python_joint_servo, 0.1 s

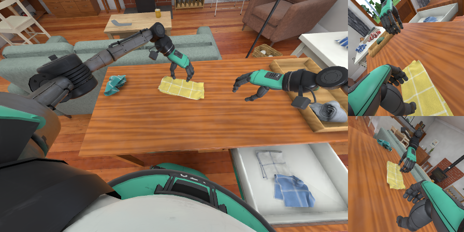R joints 65 68 -71 108 105 -39 -39, 494 -160 893, 12 22 -97, 45 86 25, 45, tips 15 16 125, 21 77 126, 4 77 126, -12 78 122, -27 80 110. L joints 72 33 -68 66 103 -71 -66, 572 117 849, -1 -2 -100, -3 100 -2, 55, tips 15 -12 124, 21 -82 125, 4 -82 125, -13 -83 122, -28 -85 109. Torso joints 244. Base. Head 15 54. Camera 122 19 1277, 46 15 -87, 26 -97 -3
right.servo_j([1.142, 1.187, -1.233, 1.889, 1.838, -0.674, -0.679])
right.gripper.move(0.045)
right.move_thumb(0.015, 0.016, 0.125)
right.move_index(0.021, 0.077, 0.126)
right.move_middle(0.004, 0.077, 0.126)
right.move_ring(-0.012, 0.078, 0.122)
right.move_little(-0.027, 0.080, 0.110)
left.servo_j([1.265, 0.582, -1.191, 1.147, 1.796, -1.235, -1.154])
left.gripper.move(0.055)
left.move_thumb(0.015, -0.012, 0.124)
left.move_index(0.021, -0.082, 0.125)
left.move_middle(0.004, -0.082, 0.125)
left.move_ring(-0.013, -0.083, 0.122)
left.move_little(-0.028, -0.085, 0.109)
torso.move(0.244)
base.move(0.000, 0.000, 0.000)
head.move(0.263, 0.942)

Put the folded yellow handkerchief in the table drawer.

right.gripper.move(0.046)
right.move_thumb(0.014, 0.016, 0.124)
left.servo_j([1.247, 0.541, -1.197, 1.084, 1.781, -1.225, -1.206])
left.gripper.move(0.056)
left.move_thumb(0.015, -0.011, 0.124)
left.move_little(-0.028, -0.084, 0.109)
